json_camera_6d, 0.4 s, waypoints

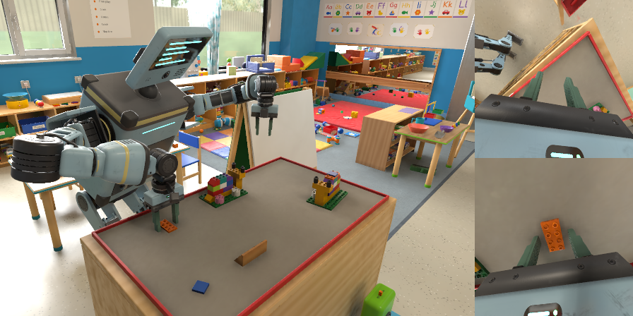R -221 204 1007, -2 92 38, -71 26 -66, 54. L 114 -112 1406, -2 93 38, 99 8 -13, 42. Base. Camera 598, 2 -92 -38
{"right": {"position": [-0.221, 0.204, 1.007], "rotation": [0.709, 0.281, -0.647, -0.705, 0.258, -0.660], "gripper": 0.054}, "left": {"position": [0.114, -0.112, 1.406], "rotation": [0.152, -0.370, 0.916, 0.988, 0.076, -0.133], "gripper": 0.042}, "base": [0.000, 0.000, 0.000]}

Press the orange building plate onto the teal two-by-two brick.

{"right": {"position": [-0.221, 0.203, 1.006], "rotation": [0.709, 0.277, -0.649, -0.706, 0.263, -0.658], "gripper": 0.000}, "left": {"position": [0.115, -0.112, 1.406], "rotation": [0.152, -0.370, 0.916, 0.988, 0.076, -0.133], "gripper": 0.042}, "base": [0.000, 0.000, 0.000]}
